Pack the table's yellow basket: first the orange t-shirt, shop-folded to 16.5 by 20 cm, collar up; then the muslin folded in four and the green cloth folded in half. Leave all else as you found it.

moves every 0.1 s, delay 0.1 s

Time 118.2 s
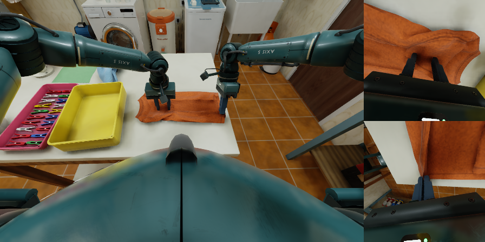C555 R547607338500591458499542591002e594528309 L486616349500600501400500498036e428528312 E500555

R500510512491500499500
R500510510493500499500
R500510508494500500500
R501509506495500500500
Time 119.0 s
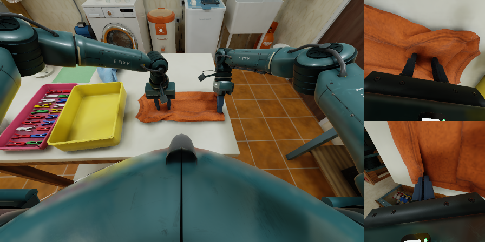C555 R547613345501582443499557582002e578541314 L486616349500600501400500498036e428528312 E500555

hold
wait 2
R500500501 L500502500
R500499501 L499501500
R500497502500499500500 L499499500
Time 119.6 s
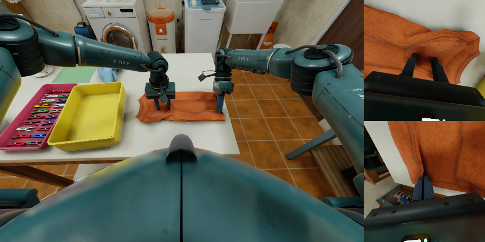C555 R547613345501582442499558582002e577542314 L486616349500600501400500498036e428528312 E500555

R500496502 L499498500499500500500
R499496503 L499498501
R500498503501500499500 L499499502
R500499504 L499500504
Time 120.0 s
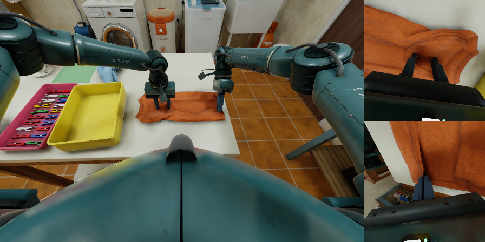C555 R547611346501582442498558582002e576541314 L486615349500600500400500498036e428528312 E500555

R500500505501500500500 L499500505
R500501506501500500500 L499500506
R500501506502500500500 L499500507
R500502505 L499500507
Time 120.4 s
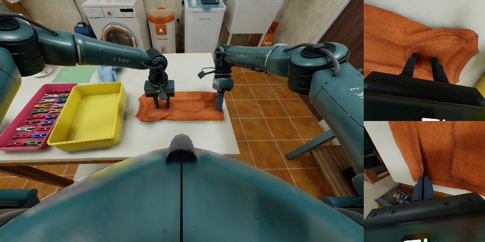C555 R547611348502583444498556583002e575541314 L486615351500600500400500498036e428528312 E500555

R500503504501500500500 L499500506500501499500
R500503503 L499500505
R500503502 L499500504500500500500
hold
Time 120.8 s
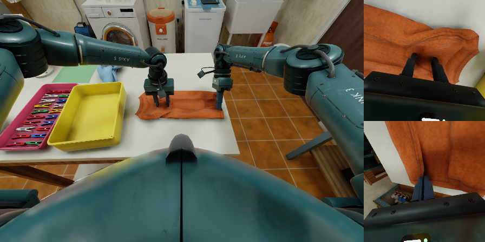C555 R546612349502584445498555584002e573542314 L485615353500600499400500499036e429529312 E500555

hold
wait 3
R500502500 L500502500
R500503499
R500504499
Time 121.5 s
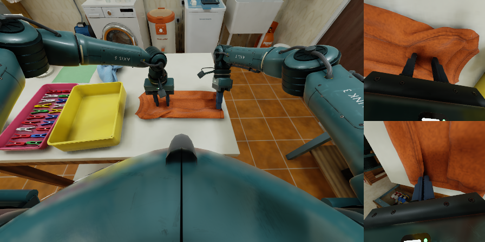C555 R546613350502584445498555584002e573543314 L485615354500600500400500498036e429529313 E500555

L500501501
hold
R500502499 L500502500
hold
hold
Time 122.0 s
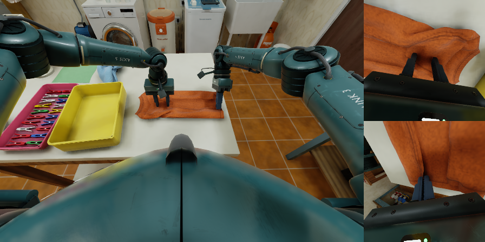C555 R546613350502584445498555584002e573543314 L485615354500600500400500498036e429530313 E500555

R500502500500500500500
R500502499 L500501499
R500502497 L500501498
R500502494 L500501495
R500501492 L500501491
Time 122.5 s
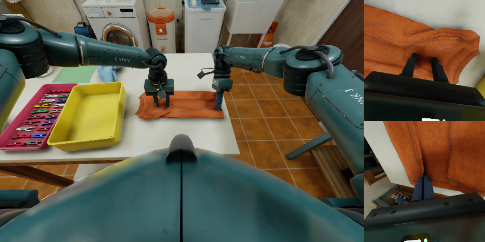C555 R546613349502584446498554584002e574542314 L485615353500600500400500498036e429529312 E500555

R501499489 L500501487
R500498487 L500501485
R500497486 L500501484
R500497486 L500501483
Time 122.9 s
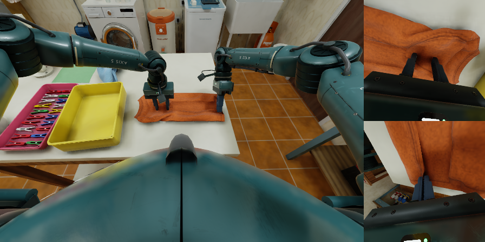C555 R546612344502584445498555584002e579540313 L485615348500600500400500498036e427528312 E500555

R500497487 L501501483
R500497487 L501501484
R500499485 L500502484
R501500484500500500500 L500501484
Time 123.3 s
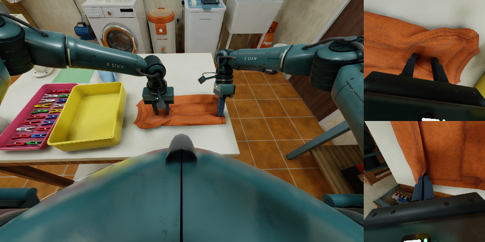C555 R547611338502584445498555584002e585537312 L485615341500600500400500498036e424527311 E500555

R501501484 L500501483
R500500484 L500501483
R500501484 L500501483
R500501484 L500501484
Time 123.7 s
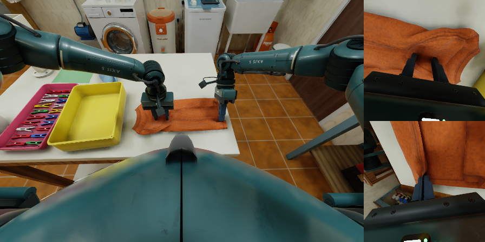C555 R547612332502584446498554584002e590536310 L485615334500600500400500498036e422525310 E500555

R500502485 L500501486
R501501487 L501501487
R501501490 L501501490
R500501493 L500501493
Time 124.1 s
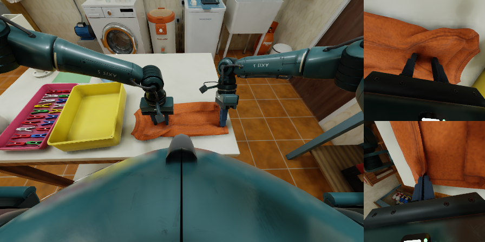C555 R547612326502584445498555584002e594535309 L485615329500600500400500498036e421525309 E500555

R500500496 L500501496
hold
R500500500
hold
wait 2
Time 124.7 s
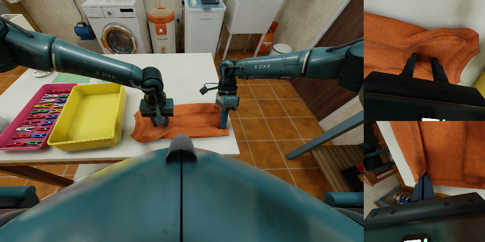C555 R547613324502584445498555584002e596535308 L485615327500600500400500498036e421524309 E500555

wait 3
R500498502
R500497504499500501500
R500497506
R500499507
R500501508
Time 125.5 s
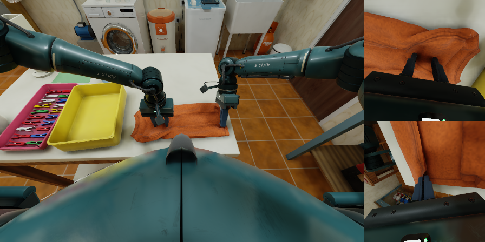C555 R547612326501583445498555583002e595535308 L485615327500600500400500498036e421524309 E500555

R500503509499500500500
hold
R499501502
L500501500
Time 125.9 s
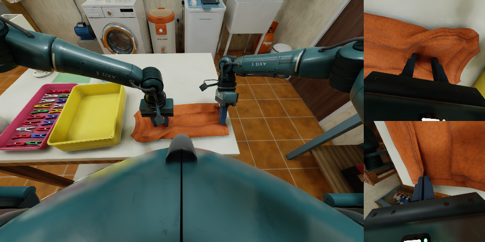C555 R547612329501583444498556583002e593536309 L485615327500600500400500498036e421524309 E500555

hold
R500500501500500500522
R500499501 L500500500
R500497502 L500498500
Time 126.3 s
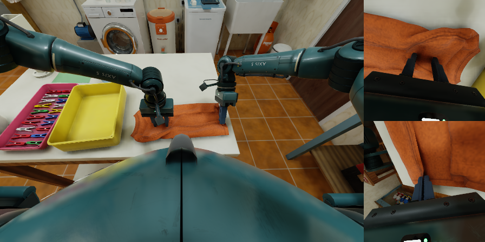C555 R547612329501583444498556583007e593536309 L485615327500600500400500498036e421524309 E500555

R500496503 L500494500
R500496505 L500490500
R500494507 L500486500
R500490510 L500481501
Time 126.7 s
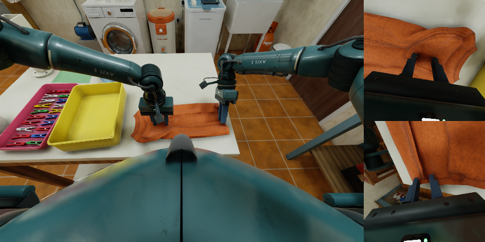C555 R547611331501583444498556583024e592536310 L485612327500600500400500498036e420523309 E500555

R500486512 L502477501
R500482514 L505475500
R500485510 L505482500
L503492500
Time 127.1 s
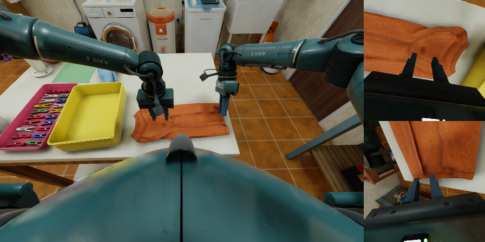C555 R547604336501583444498556583024e590534310 L487603327501600500400501498036e419519308 E500555

L500499500
R500501500
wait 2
R500500501501501500511 L501499500
R500499502501502499500 L502498499
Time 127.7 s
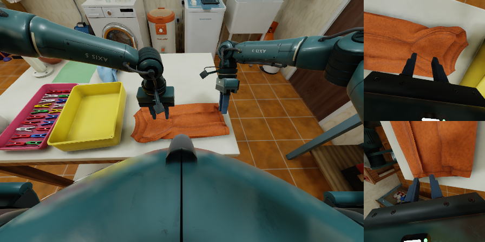C555 R547603336501583444498556583024e589533311 L487602327500600500400500498036e419518308 E500555

R500498503501504498500 L504497498501500501500
R500497503502506498500 L505496497
R500496504503508497500 L506494497501500501500
R501496505503510497500 L508493496501500501500
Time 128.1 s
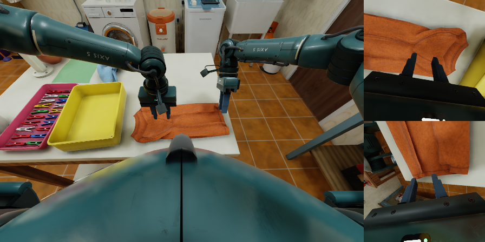C555 R547603337500584446504554584035e590532310 L488601326499600501400499498036e420517308 E500555

R501496507503512496500 L511493495502500501500
R501496507504513495500 L513493495502500501500
R500495508505515494500 L514492495503500501500
R500496508505516494500 L516492495503500501500
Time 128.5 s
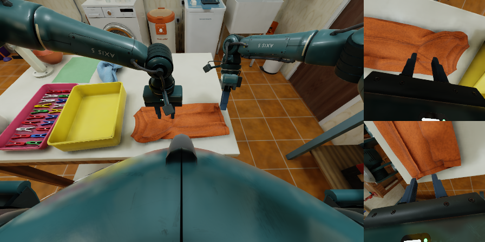C555 R547601340496587451523548584035e592530310 L493598324498600503400498498036e424515309 E500555

R500496508505517494500 L518493495502500501500e520491503
R500497508505517494500 L520495496502499502500
R500498508505517494500e503488497 L520496496503499502500
R500498507506516494500e503487497 L521496496503500501500
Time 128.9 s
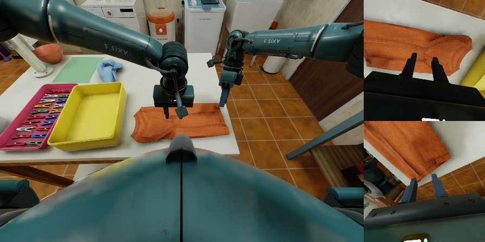C555 R547599343493591460548539579035e594527309 L501595322496600507400496497036e432511310 E500555

R500498506506516494500e504490497 L521497497503500501500
R500498506505517494500 L521498497502500501500
R501499506505517494500 L522499497502500502500
R500499506505517494500 L523499498503500502500
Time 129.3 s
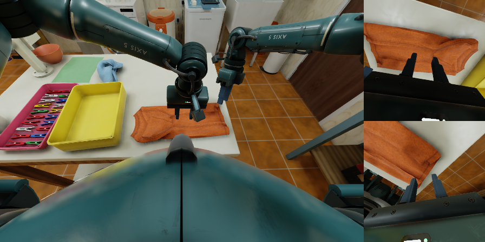C555 R547598346492595469569528567035e595523307 L509594321494599511400494497036e441510311 E500555

R499500505505517495500 L524500498503500501500
R500500505504517497500 L525501499502500501500
R500502505504516498500 L528503500502500502500
R500503505504516499500 L533505500502500502500
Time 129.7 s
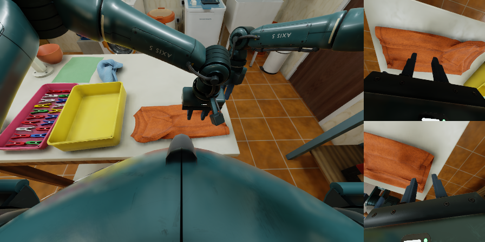C555 R547598348492597478585519550035e597520306 L520594320491599514400492497036e453511311 E500555

R500504505503517500500 L535507501502500502500
R500504505503517500500 L536508501
R500505504504517499500 L535510502501500502500
R500506503504516499500 L532511502502500502500
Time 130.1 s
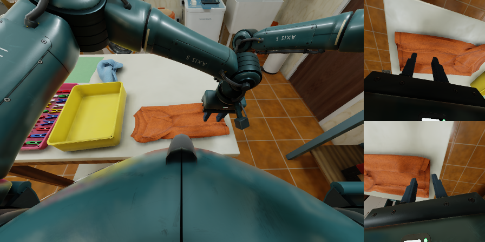C555 R547600350488598485594516529035e599519305 L534597320489598516401489496036e468515310 E500555

R500507502503516500500 L527512501502500502500
R500508502503516500500 L522513501502500501500
R500508501503512500500e505503498 L515514501e516521497
R499508500502507500500e504506499 L510513501e506530502
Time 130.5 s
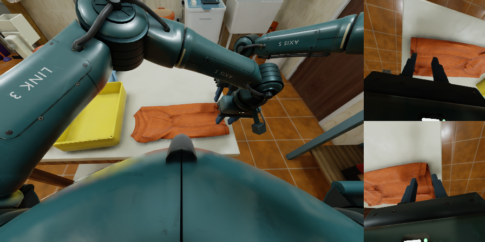C555 R547603351486599494599514507035e600519304 L545602320486597518401486496036e481521307 E500555

R499509500501503500500e502507500 L506513501500500500500e501530503
R500509500501502500500e501504500 L504513501e501527501
R500507500e500504501 L503511500e501521500
R500506499 L502510499e499516500
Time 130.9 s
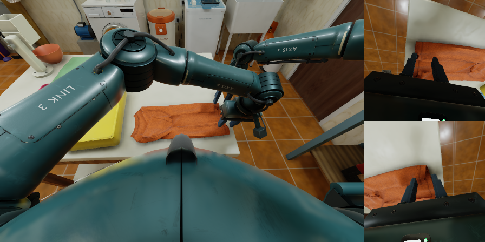C555 R547607351486599496599514502035e602521304 L548607321486597518401486495036e483533307 E500555

R500505500500501500500 L501507500e499512500
L500505500e499510500
R500501501
hold
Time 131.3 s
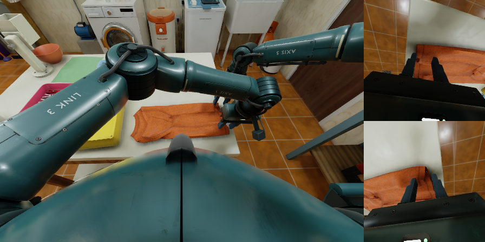C555 R547608351486599496599514501035e602522304 L548610320486597518401486496036e482538307 E500555

hold
hold
R500501500 L500501500500500500495
R500502500 L501503500
R499504501500500499500 L502505500500500499500
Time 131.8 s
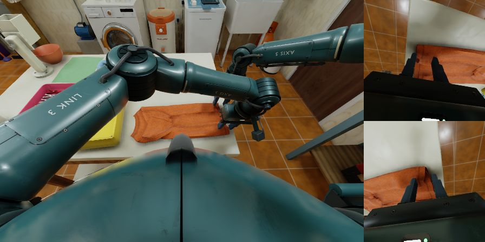C555 R547609351486599496599514501035e601522304 L548610321486597519401486495034e482539307 E500555

R499505501 L502506500
R499506501 L501506500500500499500
R499506501 L502506500500500499500
R499505501 L502505500500500498500
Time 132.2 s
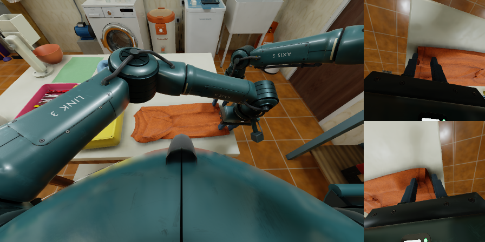C555 R547611351486599496599514501035e600523305 L549612321487597519401488496031e483540307 E500555

R499503501 L502504500
R500502500
R500501500 L500501500
hold
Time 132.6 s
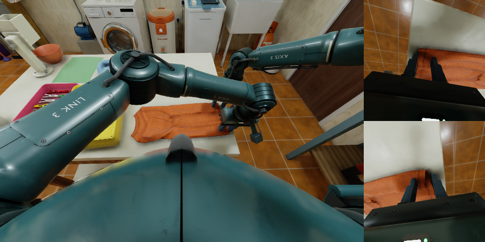C555 R546612352487599496599514501035e600524305 L550614321489598518401489495031e483541307 E500555

hold
L500501500
R500501500
R500502500 L500502501
R500504500 L500503501
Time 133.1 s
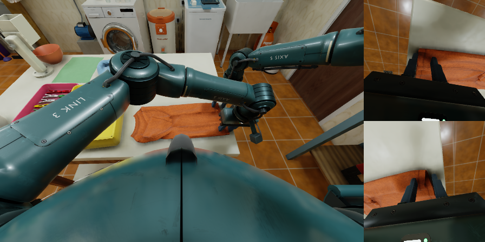C555 R546613352486599496599514501035e600525305 L550614321489598518401489495031e483541307 E500555

R499504500 L500503501
R499504500 L500503500
R500503500
R500504500 L499502500
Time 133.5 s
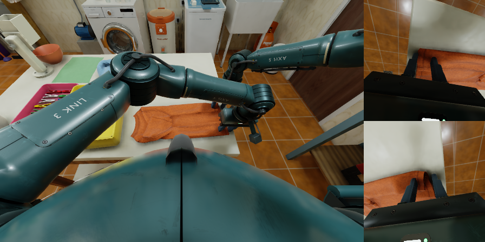C555 R546614352486599496599514501035e599525306 L550615321489598518401489496031e483542306 E500555

R500504500
hold
L500503501
hold
hold
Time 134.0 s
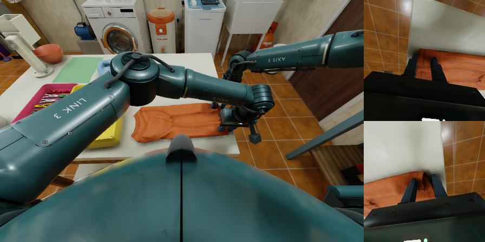C555 R546615352487599497599513501035e599526306 L550615321489598519401490496031e483542307 E500555

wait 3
R500503500500500501465 L499503501500500500490
L499503501500500500490
L499502501500500501490
R498502499499499500500 L499502501500500501490
